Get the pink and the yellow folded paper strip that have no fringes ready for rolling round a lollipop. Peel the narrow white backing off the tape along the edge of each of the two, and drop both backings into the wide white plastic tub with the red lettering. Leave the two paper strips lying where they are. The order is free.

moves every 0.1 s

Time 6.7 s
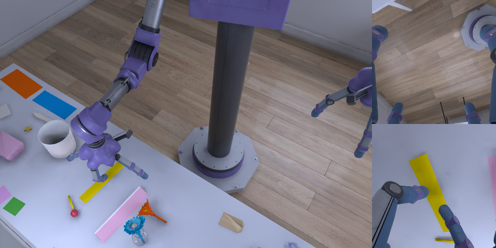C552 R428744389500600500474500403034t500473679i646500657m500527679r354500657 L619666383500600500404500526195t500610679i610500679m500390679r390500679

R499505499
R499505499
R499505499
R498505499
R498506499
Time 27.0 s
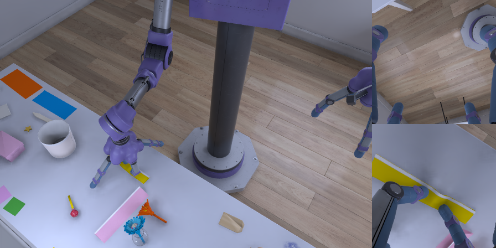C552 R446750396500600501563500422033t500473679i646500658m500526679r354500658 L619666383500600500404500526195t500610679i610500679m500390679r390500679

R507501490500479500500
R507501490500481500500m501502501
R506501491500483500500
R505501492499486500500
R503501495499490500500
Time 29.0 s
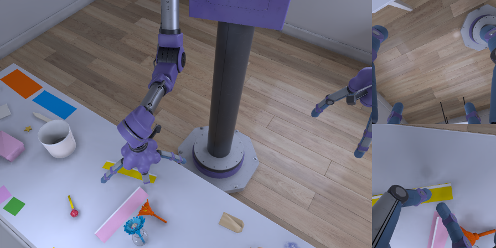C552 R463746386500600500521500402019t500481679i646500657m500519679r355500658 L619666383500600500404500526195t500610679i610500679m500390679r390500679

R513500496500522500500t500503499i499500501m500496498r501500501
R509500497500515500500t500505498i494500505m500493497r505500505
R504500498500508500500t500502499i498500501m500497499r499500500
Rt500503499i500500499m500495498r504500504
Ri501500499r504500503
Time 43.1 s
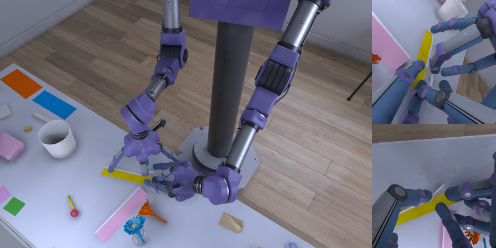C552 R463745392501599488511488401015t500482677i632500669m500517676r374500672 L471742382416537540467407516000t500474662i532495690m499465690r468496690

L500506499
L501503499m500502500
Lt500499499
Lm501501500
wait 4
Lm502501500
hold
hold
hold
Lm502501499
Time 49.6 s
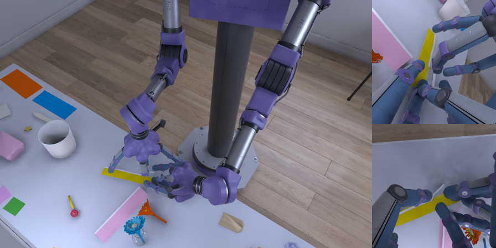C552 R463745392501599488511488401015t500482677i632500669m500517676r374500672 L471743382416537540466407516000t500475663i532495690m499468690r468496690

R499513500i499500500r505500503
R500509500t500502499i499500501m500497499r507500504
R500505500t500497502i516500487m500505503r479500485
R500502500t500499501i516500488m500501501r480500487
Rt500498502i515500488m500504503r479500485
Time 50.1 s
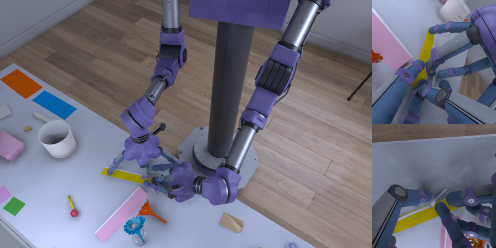C552 R462750392501599488511488401015t500482677i638500665m500517677r363500664 L471743382416537540466407516000t500475663i532495690m499468690r468496690

Rt500501500i507500494m500499500r493500495
Rt500502501i504500496m500499502r496500496
Rt500503501m500497501
Rt500503501m500497501
Rt500504500m500495500r499500499
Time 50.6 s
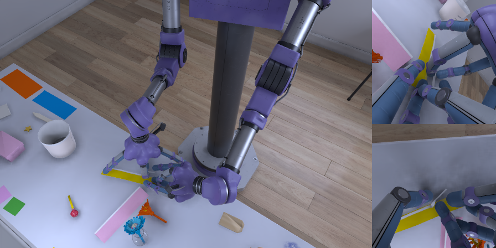C552 R462750392501599488511488401011t500484679i645500658m500515679r355500658 L471743382416537540466407516000t500475663i532495690m499468690r468496690

Rt500505500m500495500
Rt500505500m500495500
Rt500505500m500494500
Rt500505500m500494500 Lm501501499
Rt500505500m500493501
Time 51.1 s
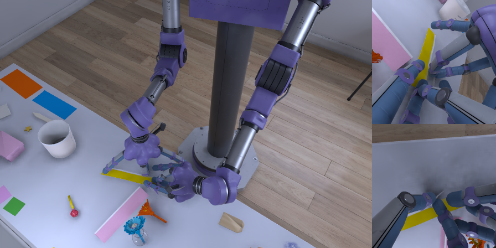C552 R462750392501599488511488401000t500491680i646500658m500509680r354500657 L471743382416537540466407516000t500475663i532495690m499468690r468496690

R500499500t500507500m500492500
R498495500t500507499 Lm501502499
R496490500t500507496i498500502m500488495r503500503 Lm501503499
R492487500t500510494i492500506m500483492r506500505 Lm501503499
R490487500r508500506
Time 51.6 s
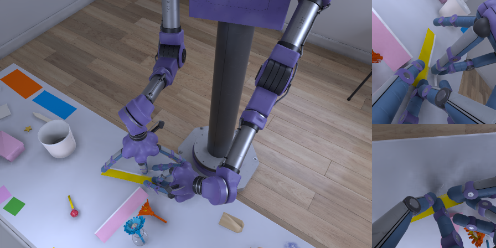C552 R461746392501599488511488401000t500492681i643500660m500507682r356500659 L471743382416538540466407516000t500475662i532495690m499470688r468496690

R489489499t500510494i492500506r508500506 Lm501503500
R490491498i492500506r508500506
R494495499t500502498i492500505m500497499r508500505
R497498500i496500503m500500497r504500503 Lm500500501
Ri505500497r496500498 Lm500499500
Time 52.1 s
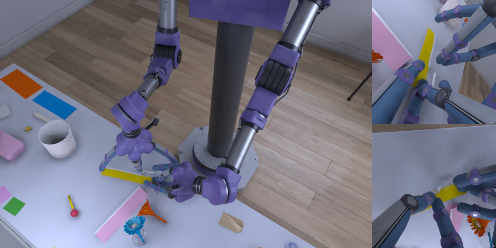C552 R457742391501599488511488401000t500491681i631500668m500507682r368500668 L471743382416538540466407516000t500475663i532495690m499468690r468496690

Ri510500493r491500494
Rt500503498i510500493m500496497r491500493 Lm500499500
Rt500503498m500495497r494500495
Rm500494497 Lm500502499
Lm500500499
Rt500503499r500500501 Lm500502499
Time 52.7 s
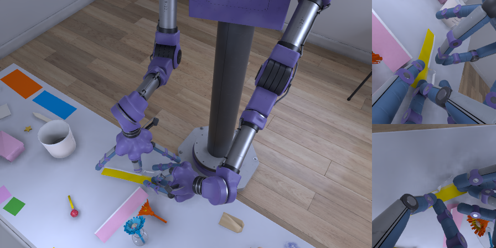C552 R457742391501599488511488401000t500493679i643500660m500509681r357500660 L470742382416537540467407516000t500478665i532495690m499467690r468496690

Rr501500501 Lt500495496m500499499
Lm500502498
Rt500501499i500500499m500495497 Lm500499499
Ri501500499r499500499 Lm500499498
Ri500500499 Lt500497497m500499498
Lt500497497m501501498
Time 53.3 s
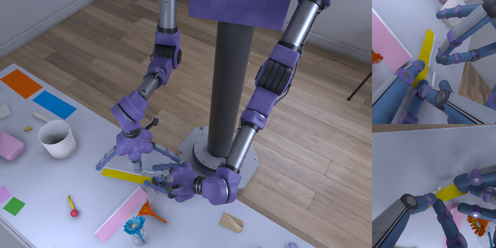C552 R457742391501599488511488401000t500493679i643500660m500509681r358500661 L471743382416538540466407516000t500474662i532495690m499470688r468496690

Rt500502499i498500501m500494497r501500500 Lm501497499
Ri499500502r501500501 Lt500499499m501496500
Ri499500501r502500501 Lt500499499m501498501
Ri498500502r501500501 Lt500499499m501494502
Rm500495497r501500501 Lm501497502
Lt500499498m501496502
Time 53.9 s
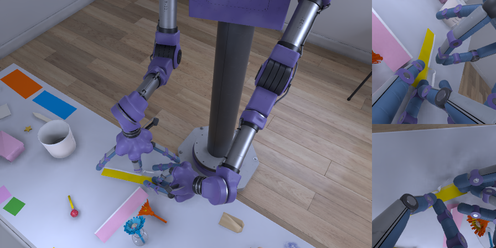C552 R457742391501599488511488401000t500493679i641500662m500509681r359500662 L470742382416538540466407516000t500474662i532495690m499470687r468496690

Lm501498502
Rt500502498r501500501 Lm501498502
Ri499500501 Lt500497497
Rm500494496r502500501 Lm501499501
Rt500503498i496500503m500493496r504500503 Lt500495497m501498501
R501501500t500502498i496500503m500494496r504500503 Lm501498501
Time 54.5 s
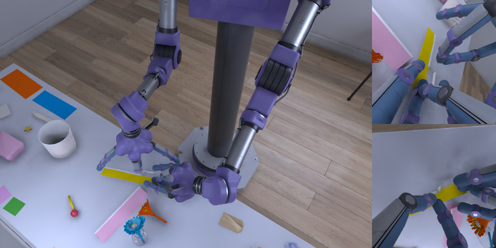C552 R457742391501599488511488401000t500493678i639500663m500509680r362500663 L471743382416538540466407516000t500476663i532495690m499468690r468496690

R503501500501502500500t500498500i499500500m500499498r499500500 Lt500496497
R506502500502504500500t500492500i506500495m500506499r494500495 Lt500495496m501498500
R506502500503504500500t500488501i509500493m500510500r492500493
R506503500503504500500i508500494r495500495 Lm501497500
R507502499502504500500r495500496 Lt500497497m501498501
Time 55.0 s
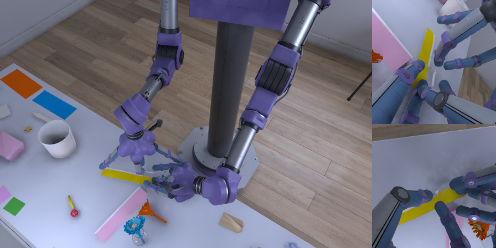C552 R459743392501600491505491400014t500482679i645500658m500516679r360500663 L471743382416537540466407516000t500474662i532495690m499467690r468496690

R507502499502504500500t500499500
R506503500503504500500r495500496 Lt500496497
R505505500502504500500t500501500r496500496 Lt500496497m501497500
R504506500501502500500 Lt500495496m501496501
R502507500t500501500i499500501m500499499 Lt500497497m501497500
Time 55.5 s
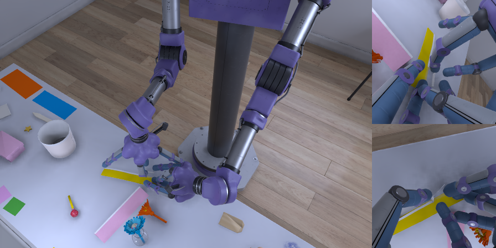C552 R462745392500600495499495400017t500481679i646499657m500519679r355500658 L471743382416537540467407516000t500475663i532495690m499467690r468496690

Ri499501501 Lm501499500
Lm501497500
Lm501498500r499501500
Lt500498498
Lt500495496m501499500
R499501500500497501500i499501500 Lm501500500
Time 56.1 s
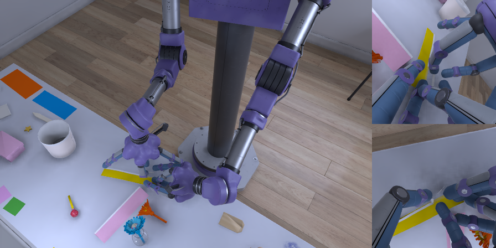C552 R463746392501600495499495400016t500482679i646499657m500518678r354500657 L471743382416537540466407517000t500475663i532495690m499468689r469496689

R499502500500493501500 Lt500497498m501500500
R500502499500491500500i498501501 Lt500496496m501501500
R500503499500491500500i503500497
R500506500500494500500i503500497 Lt500497497
R500508501501497500500i503500497 Lm501501500
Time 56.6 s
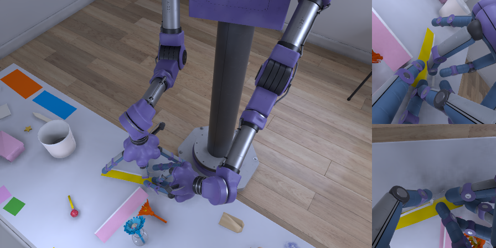C552 R462748392501600495513495401016t500482679i640500662m500518678r354500657 L471743382416538540466407516000t500474662i532495690m499468689r468497690

R500508500 Lt500497498
R500506499i507500494 Lt500498498m501500500
R500504500 Lt500496496
Lt500497497
Rt500504500m500496500 Lt500496497
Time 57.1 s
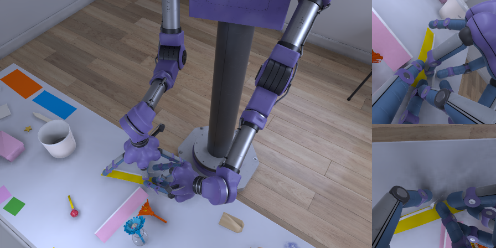C552 R462750392501600496514495401015t500483679i645500658m500518678r354500657 L471743382416538540466407516000t500475662i532494690m499468689r468497690

Lt500495496m500500501
Rt500504500m500496500 Lt500497497
Rt500504500m500495500
Rt500504500 Lm501504499
Rt500504501m500495500 Lt500493494m501507498
